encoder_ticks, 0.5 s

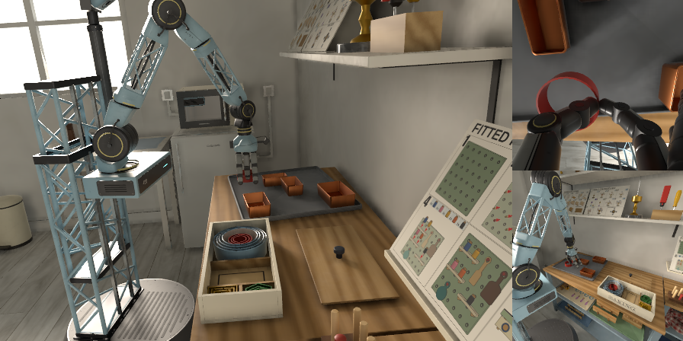R joints -9 25 21 127 -17 31 123, 506 230 94, 0 0 -100, 18 -98 0, 0, tips 0 -10 175, 30 116 164, 0 10 177, -30 118 162. Torso joints 429. Camera 789 -1322 604, -15 94 -30, 99 14 -6
1947,2327,2289,3496,1852,2396,3448,0,0,-10,175,30,116,164,0,10,177,-30,118,162,429

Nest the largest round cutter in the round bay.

2038,2279,2261,3535,1832,2412,3385,0,0,1,171,30,104,172,0,-7,169,-30,102,173,429
